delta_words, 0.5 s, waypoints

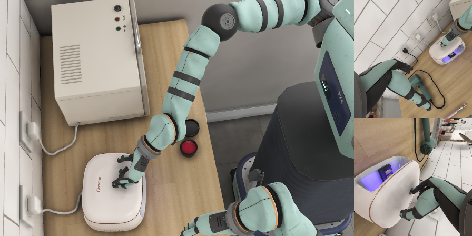R -153 1118 400, -73 66 17, -12 12 -98, 33, tips 13 8 104, 12 70 105, 5 36 62. L 67 940 208, 0 100 0, 99 0 16, 81, tips 13 10 103, 18 -89 104, 3 -90 105. Camera 2082, 0 89 45, 100 0 0

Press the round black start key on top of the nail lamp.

R right 4 up 20 tipaway 0 open 5t500495500i501506500m500500500 L left 1
